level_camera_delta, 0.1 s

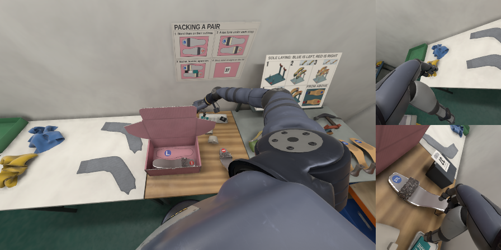R 65 652 575, -1 99 12, -100 0 -6, 55, tips 15 -1 125, 15 94 126, 6 43 74, -10 40 66, -22 39 59. L -562 284 -30, 0 100 0, 56 0 -83, 96, tips 15 12 123, 21 -106 124, 4 -106 125, -13 -107 122, -28 -104 102. Base. Head -34 53. Camera 765, 0 80 60, 100 0 0

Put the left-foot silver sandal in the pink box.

R458510498496500500499t500501500i500499500m500500500r500500500l500500499 L501500499 B500500500 E501500
